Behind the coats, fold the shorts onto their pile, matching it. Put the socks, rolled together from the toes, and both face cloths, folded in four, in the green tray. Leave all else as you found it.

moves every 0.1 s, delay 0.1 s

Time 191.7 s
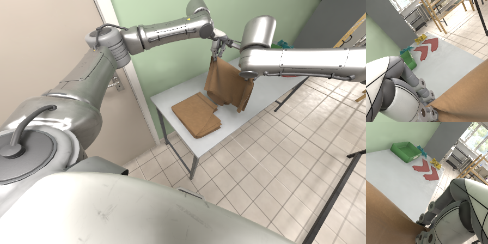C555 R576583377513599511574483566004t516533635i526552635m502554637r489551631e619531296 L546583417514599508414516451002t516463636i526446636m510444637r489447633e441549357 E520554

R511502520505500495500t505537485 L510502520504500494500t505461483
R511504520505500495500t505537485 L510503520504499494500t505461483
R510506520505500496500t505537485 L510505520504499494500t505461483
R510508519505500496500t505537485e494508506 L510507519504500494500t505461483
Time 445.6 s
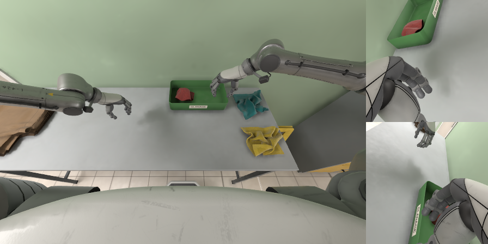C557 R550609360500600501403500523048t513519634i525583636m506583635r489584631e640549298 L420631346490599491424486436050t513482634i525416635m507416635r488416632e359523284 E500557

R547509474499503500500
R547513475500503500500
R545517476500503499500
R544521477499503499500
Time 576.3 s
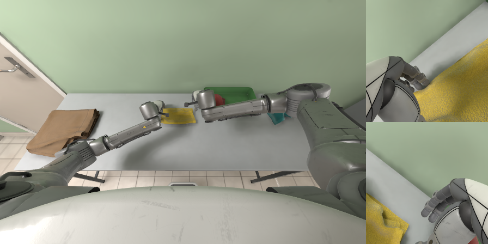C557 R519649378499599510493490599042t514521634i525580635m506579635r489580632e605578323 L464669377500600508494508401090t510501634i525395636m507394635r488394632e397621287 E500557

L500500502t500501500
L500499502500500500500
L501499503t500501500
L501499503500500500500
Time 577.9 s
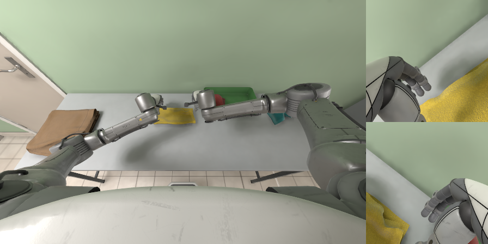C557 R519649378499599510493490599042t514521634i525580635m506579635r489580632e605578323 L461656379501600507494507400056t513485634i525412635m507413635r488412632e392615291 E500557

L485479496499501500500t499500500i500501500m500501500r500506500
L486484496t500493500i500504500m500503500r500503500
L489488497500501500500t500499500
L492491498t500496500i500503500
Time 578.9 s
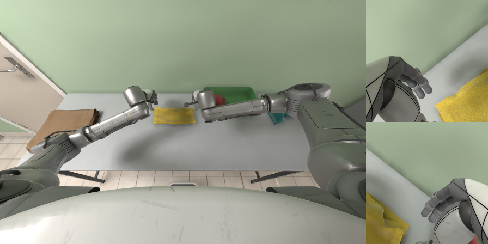C557 R519649378499599510493490599043t514521634i525580635m506580635r489580632e605578323 L454648377501600507492507401049t513482634i525417635m507417635r488415632e386610290 E500557

R498495499500495499500m500504500 L495498498501503500500
R497493499500492499500 L492497498502505500500
R496492498499489500500 L490496498503506500500
R494491498499486500500e505485502 L486495497503508499500
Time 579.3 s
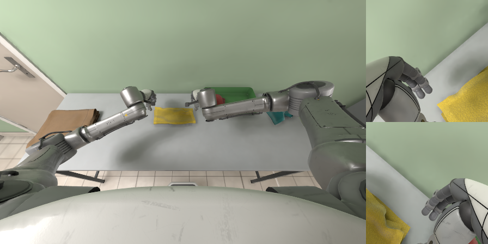C557 R518647378499600509482491598049t513518634i525584635m506584636r489584632e606576323 L451647377501600510486510401049t513482634i525417635m507417635r488415632e382608287 E500557

R493491498499484500500e504483503 L484495497503510499500
R491492498499483500500 L482495497504510499500
R490494498499483500500 L483495497504510499500
R490494498499482499500 L483496496504510499500
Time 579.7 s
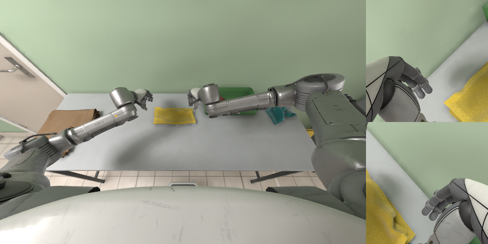C557 R514644377497600508460492591049t513518634i525584635m506584636r489584632e608570324 L445646377504599514472515405049t513482634i525417635m507417635r488415632e373603282 E500557

R490495498499482499500 L483496497504510499500
R489496498499483500500 L483497497504510499500
R489497498499483500500 L483498496504511498500
R488498498499483500500e490483509 L484498496504511498500
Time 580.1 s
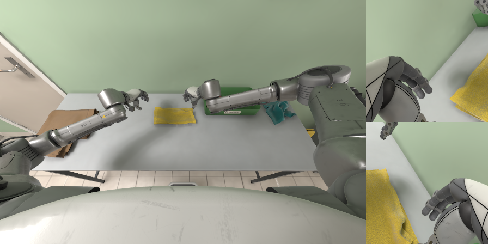C557 R510643377497600506441494580049t513518634i525584635m506584636r489584632e607565326 L439645376508598518461520410049t513482634i525417635m507417635r488415632e368598278 E500557

R488499498499483500500 L484498496504511498500
R488500498499483500500 L484499496504512497500
R487501498499483500500 L484500496504512496500
R486503497499483500500 L485500496504512496500
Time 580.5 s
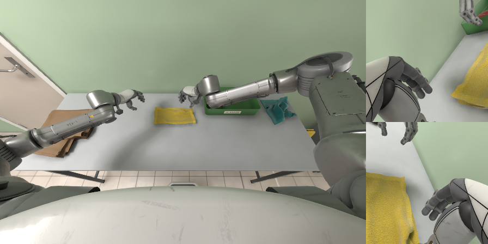C557 R504644376496600503420495560049t513518634i525584635m506584636r489584632e601557330 L431644375516596523445528421049t513482634i525417635m507417635r488415632e359586273 E500557

R486505497500483499500 L486500496503512496500
R485507497500482499500 L486500496503512496500
R485508498500483500500 L487499497504512496500
R485509498500484500500 L487500497504511496500e503436536
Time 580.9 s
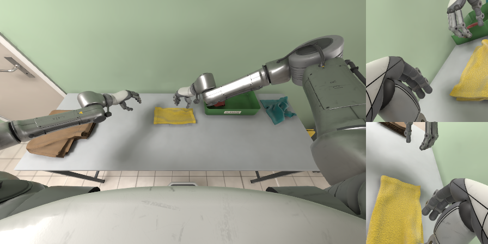C557 R498647375497600502408496539049t513518634i525584635m506584636r489584632e591549335 L426645373525594525434535433049t513482634i525417635m507417635r488415632e355569277 E500557

R487509497500486500500 L486499497503510497500e508443535
R486510497500485500500 L485499496502510497500
R484512496500484500500 L487500494502512496500
R483512497500484499500 L488501495503512496500
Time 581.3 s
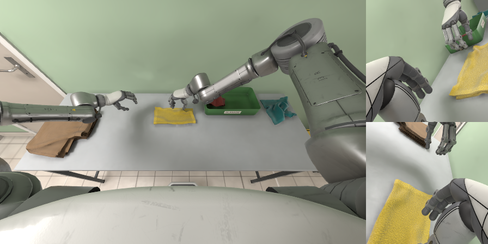C557 R492651375496600501402496520049t513518634i525584635m506584636r489584632e580544338 L420645373533591525428541444049t513482634i525417635m507417635r488415632e357553286 E500557

R485511497500486499500 L490503495502511497500
R489508498500490499500 L492502495501508498500
R493506497500492500500 L495500496501506498500
R496503497500495500500 L498500497501504499500
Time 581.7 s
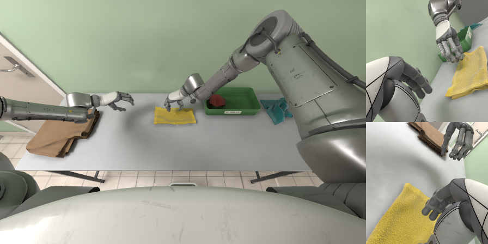C557 R486655374497600501400497501049t513518634i525584635m506584636r489584632e560541340 L416645371540589523423546456049t513482634i525417635m507417635r488415632e361551291 E500557

R498501498
L501499499
hold
hold
hold
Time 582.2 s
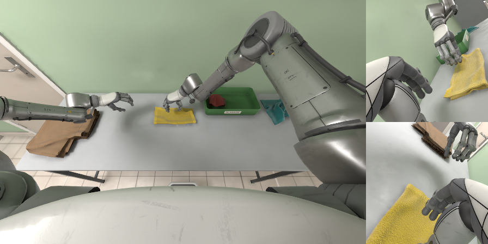C557 R485656374497600500400497499049t513518634i525584635m506584636r489584632e558541340 L416646371541588523422547458049t513482634i525417635m507417635r488415632e361551292 E500557

hold
L502498499
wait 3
R501503498
R501508498
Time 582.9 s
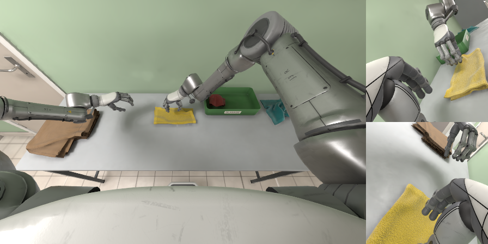C557 R485656374497600501400497499049t513518634i525584635m506584636r489584632e558541340 L416645371541588523422547458049t513482634i525417635m507417635r488415632e361551292 E500557

R501513499
R501516499
R501518498
R501517498
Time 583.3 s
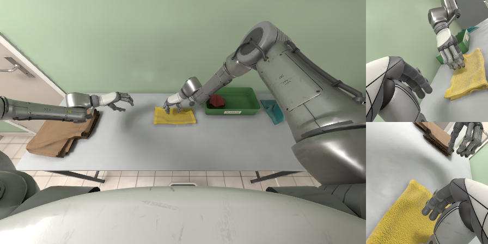C557 R485663374497600500400497499049t513518634i525584635m506584636r489584632e557548340 L416645371541588523422547458049t513482634i525417635m507417635r488415632e361551292 E500557

R500514499500500500500
R500510498
hold
hold
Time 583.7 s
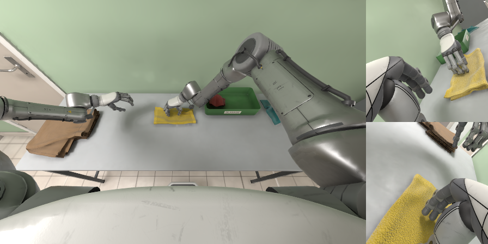C557 R485668374498600500400498499049t513518634i525584635m506584636r489584632e556552340 L416645371541588523422547458049t513482634i525417635m507417635r488415632e361551292 E500557

R502499499
hold
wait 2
R501500498
R501501498
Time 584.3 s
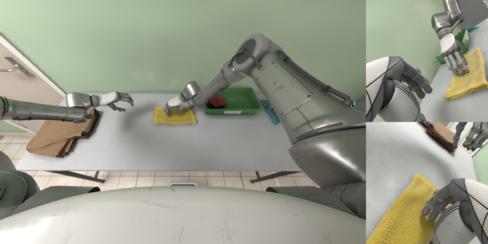C557 R485668374498600500400498499049t513518634i525584635m506584636r489584632e556552340 L416645371541588523422547458049t513482634i525417635m507417635r488415632e361551292 E500557

R501502498
R501503499
R501503499
R501502499
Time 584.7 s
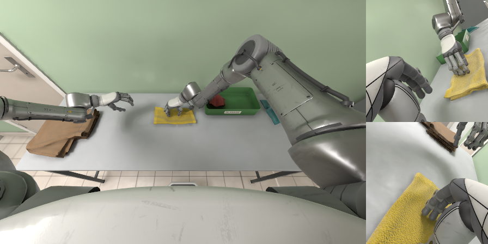C557 R485669374497600500400497499049t513518634i525584635m506584635r489584632e556553340 L416645371541588523422547458049t513482634i525417635m507417635r488415632e361551292 E500557

R501502499
R501502499
Rt500499499
hold
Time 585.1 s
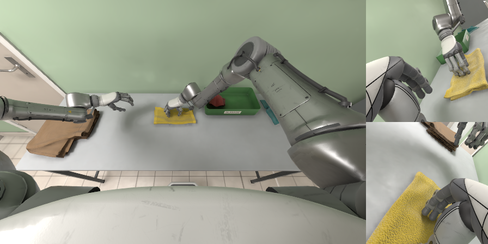C557 R485670374498600500400498499050t513518634i525584635m506584635r489584632e555554340 L416645371541588523422547458049t513482634i525417635m507417635r488415632e361551292 E500557

R501502499 L501499500
hold
hold
Rt500500501
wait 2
Rt500503500i500497500m500497500r500496500
Rt501505500i500495500m500495500r500495500
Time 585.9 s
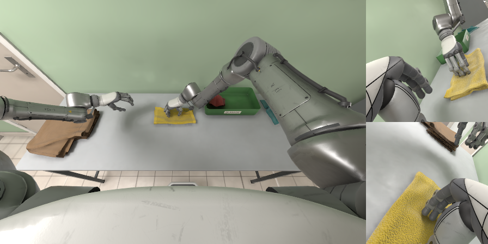C557 R485670374498600500400498499049t513518634i525583635m506583635r489584632e555554340 L416645371541588523422547458049t513482634i525417635m507417635r488415632e361551292 E500557

Rm500495500r500495500
Ri500495500m500495500r500494500
R501502498t501504500i500495500m500495500r500494500
Rt501505500i500495500m500495500r500494500
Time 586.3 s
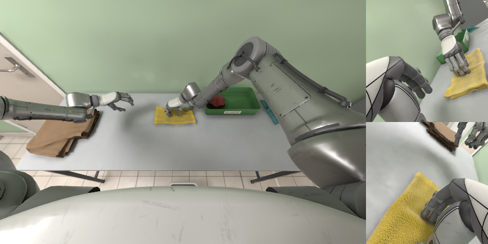C557 R485670374498600500400498499041t514521634i525578635m506578635r489576632e555554340 L416645371541588523422547458049t513482634i525417635m507417635r488415632e361551292 E500557

Ri500495500m500495500r500494500
Rt501505500i500495500m500495500r500494500
Rt501506500i500495500m500495500r500494500
Rt501506500i500495500m500495500r500494500
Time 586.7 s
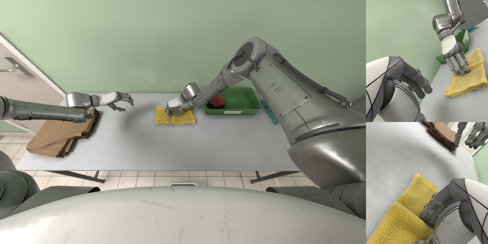C557 R485670374498600500400498499031t514524634i525571635m506571635r489568632e555554340 L416645371541588523422547458049t513482634i525417635m507417635r488415632e361551292 E500557

Rt501506500i500495500m500495500r500494500
Rt501507500i500495500m500495500r500494500
Rt501507500i500495500m500495500r500494500
R501501498t501507500i500494500m500495500r500494499
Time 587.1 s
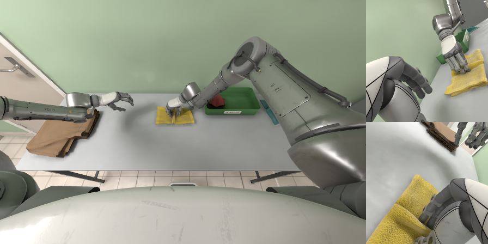C557 R485670374498600500400498499020t515529635i525565636m506565635r489560632e555554340 L416645371541588523422547458049t513482634i525417635m507417635r488415632e361551292 E500557

R501502498t501508499i500494500m500495500r500494499
Rt502509499i500493499m500495500r500494500
Rt501504499i500493499m500494500r500495500
Ri500493499m500494499
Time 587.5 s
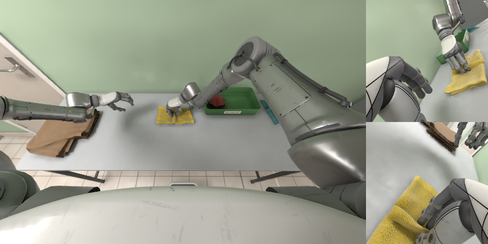C557 R485670374498600500400498499011t515532635i525560636m507560636r489554632e555554340 L416645371541588523422547458049t513482634i525417635m507417635r488415632e361551292 E500557

Ri500493499m500493499
R502502499i499493498m500493499
Rt501507499i499497499m500498499
Rt502516496i498493497m499496497r500499500
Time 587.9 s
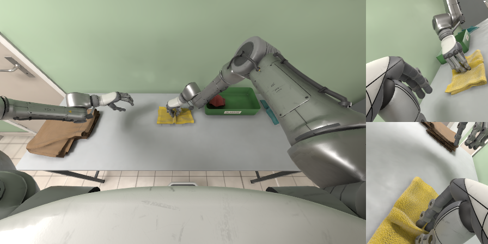C557 R485669374497600500400497499009t515531635i525555636m507557636r489552632e555554340 L416645371541588523422547458049t513482634i525417635m507417635r488415632e361551292 E500557

Rt503523493i497490496m499494496
Rt503525492i497488495
R501502498t503524492
Rt502523492
Rt502523493m500493497
Rt502523493
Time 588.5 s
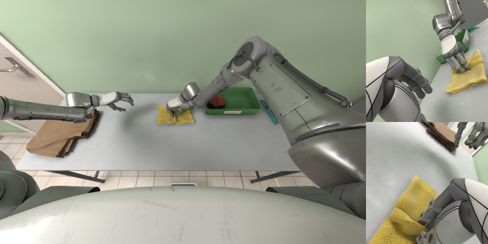C557 R485670374498600500400498499005t516535635i526554636m507557636r489552632e555554340 L416645371541588523422547458049t513482634i525417635m507417635r488415632e361551292 E500557

Rt503523492i497488495
Rt503523492m499492496
Rt503523492
Rt503523492
Rt503523492
Rt503523492
Rt503523492
Rt503523492
R501501498t503523492
Rt503523492
R501502498t503523492
Rt503523492
Rt503523492
Rt503523492
Rt503523492
Rt503523492
Rt503523492
Rt503523492
Rt503523492
Rt503523492
Rt503523492
Rt503523492
R501500498t503523492
R501497498t503523492
R501492499t503523492
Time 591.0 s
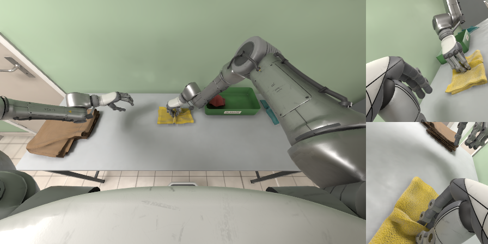C557 R485669374498600500400498499005t516535635i526554636m507557636r489552632e556553340 L416645371541588523422547458049t513482634i525417635m507417635r488415632e361551292 E500557

R501487499t503523492
R501481498t502523492
R501477498t502523492
R500474498t502523492
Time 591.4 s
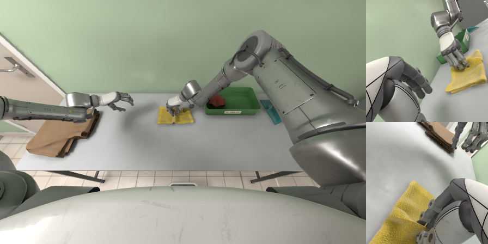C557 R485665374498600500400498499005t516535635i526555636m507557636r489552632e557549340 L416645371541588523422547458049t513482634i525417635m507417635r488415632e361551292 E500557

R501474499499500500500t502523492
R501474499t502523492
R501474499t502523492
R501474499t502523492
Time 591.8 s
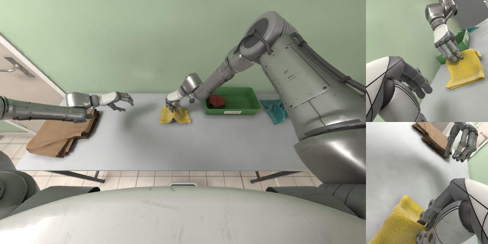C557 R485653374498600500400498499005t516535635i526555636m507557636r489552632e558537340 L416645371541588523422547458049t513482634i525417635m507417635r488415632e361551292 E500557

R501474498t502523492
R501474499500500499500t502523492
R502474499t502523492
R502474499t502523492
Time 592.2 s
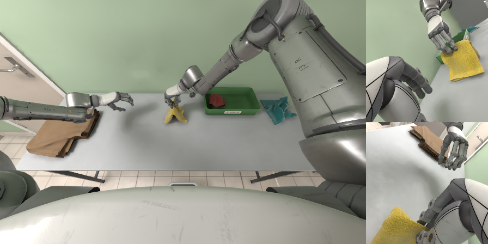C557 R485643374498600500400498499005t516535635i526555636m507557636r489552632e557527338 L416645371541588523422547458049t513482634i525417635m507417635r488415632e361551292 E500557

R502475499t502523492
R502476500500500499500t502523492
R502479499t502523492
R502483499t502523492e489486496
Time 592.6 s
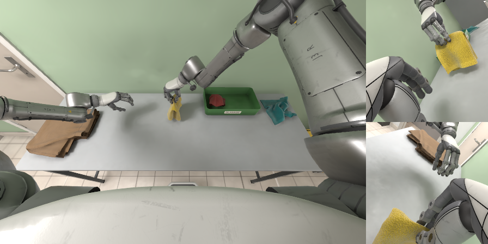C557 R486633374499600500400499499005t516535635i526555636m507557636r489552632e556518336 L416645371541588523422547458049t513482634i525417635m507417635r488415632e361551292 E500557

R502488499t502523492
R501492499t502523492
Rt502523492
Rt502523492
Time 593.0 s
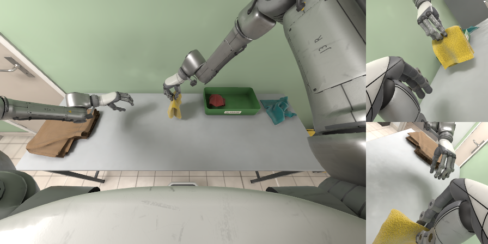C557 R486629374499600500400499499005t516535635i526555636m507557636r489552632e555515335 L416645371541588523422547458049t513482634i525417635m507417635r488415632e361551292 E500557

Rt502523492
Rt502523492
Rt502523492
Rt502523492
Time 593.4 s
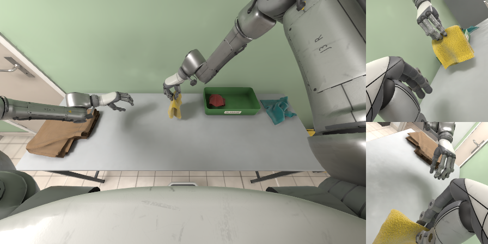C557 R486629374500600500400500499005t516535635i526555636m507557636r489552632e555515335 L416645371541588523422547458049t513482634i525417635m507417635r488415632e361551292 E500557

Rt502523492
Rt502523492
Rt502523492
Rt502523492
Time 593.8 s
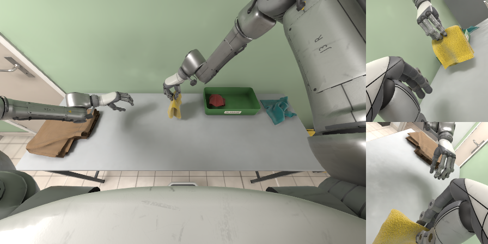C557 R486629374500600500400500499005t516535635i526555636m507557636r489552632e555515335 L416645371541588523422547458049t513482634i525417635m507417635r488415632e361551292 E500557

Rt502523492
Rt502523492
Rt502523492
Rt502523492
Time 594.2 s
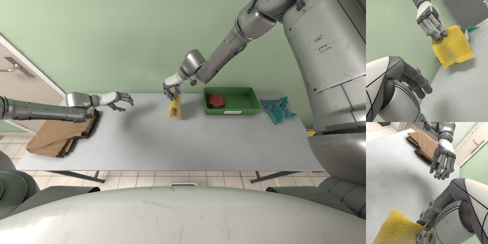C557 R486629374500600500400500499005t516535635i526555636m507557636r489552632e555515335 L416645371541588523422547458049t513482634i525417635m507417635r488415632e361551292 E500557

Rt502523492
Rt502523492
Rt502523492
Rt502523492
R502498499t502523492
R504495500t502523492
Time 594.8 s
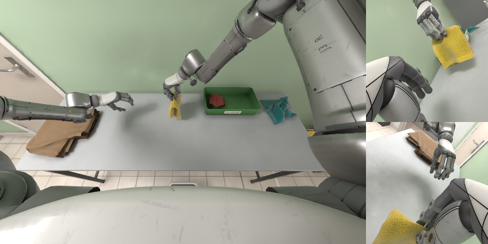C557 R486629374500600500400500499005t516535635i526555636m507557636r489552632e555515335 L416645371541588523422547458049t513482634i525417635m507417635r488415632e361551292 E500557

R506492502500500499500t502523492e499499500
R509488505t502523492e501497499
R512485507500500498500t502523492e502494498
R515482509500500498500t502523492e503492497
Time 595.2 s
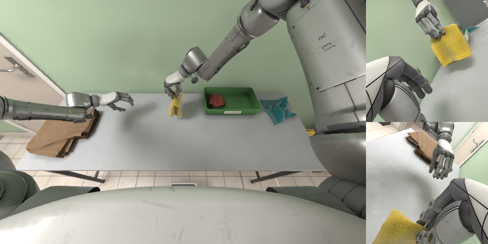C557 R488626376501600500400501499005t516535635i526555636m507557636r489552632e556513335 L416645371541588523422547458049t513482634i525417635m507417635r488415632e361551292 E500557

R516480509500500498500t502523492e504491497
R515481508500500498500t502523492e504494498
R513484507500500498500t502523492e504497499
R510489505500500498500t502523492e503500500
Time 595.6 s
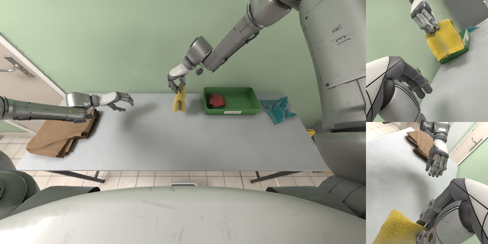C557 R494618380504600500400504499004t516536634i526555636m507557636r489552632e560508333 L416645371541588523422547458049t513482634i525417635m507417635r488415632e361551292 E500557

R507492503t502523492
R504495501t502523492
Rt502523492
Rt502523492
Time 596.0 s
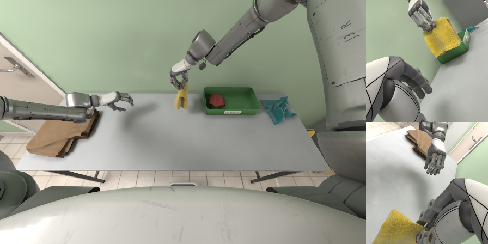C557 R496615382505600500400505499004t516536634i526555636m507557636r489552632e561508333 L416645371541588523422547458049t513482634i525417635m507417635r488415632e361551292 E500557

Rt502522492
Rt502522492
Rt502523492
Rt502522492
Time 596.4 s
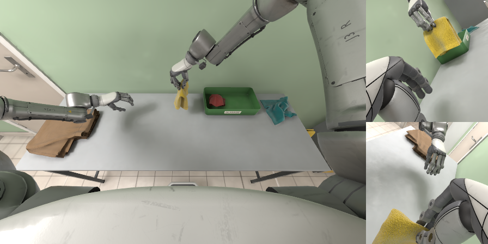C557 R496615382505600500400505499004t516536634i526555636m507557636r489552632e561508333 L416645371541588523422547458049t513482634i525417635m507417635r488415632e361551292 E500557

Rt502522492 B500498500
Rt502522492 B500490500
Rt502522492 B501477500
Rt502522492 B502463501
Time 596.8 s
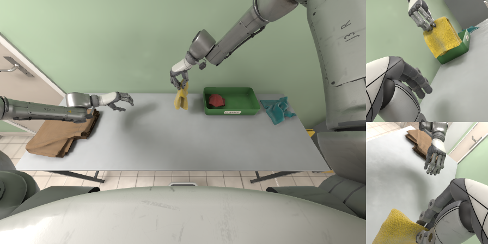C557 R497615382506600500400506499004t516536634i526555636m507557636r489552632e565507333 L417646371541588523423547458049t513482634i525417635m507417635r488415632e364551292 E500557

Rt502522492 B502451501
Rt502522492 B502442500
Rt502522492 B503437500
Rt502522492 L500499498 B503435501
